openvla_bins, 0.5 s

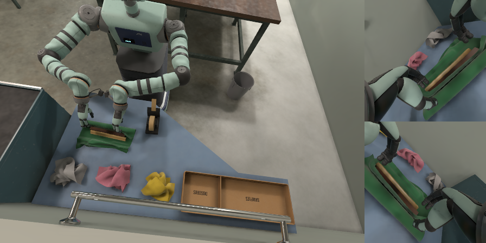R -472 -5 843, -10 43 89, -13 89 -45, 36, tips 12 15 104, 18 64 106, 3 64 105. L -323 21 850, -11 43 89, 13 -89 45, 36, tips 13 -15 105, 18 -63 106, 3 -64 106. Base. Camera 875, 11 -43 -90

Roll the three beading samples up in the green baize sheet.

129 139 138 127 136 131 85 128 130 128 128 125 128 128 126 128 125 143 136 128 132 136 71 128 125 128 128 132 128 128 132 128 128 128 128
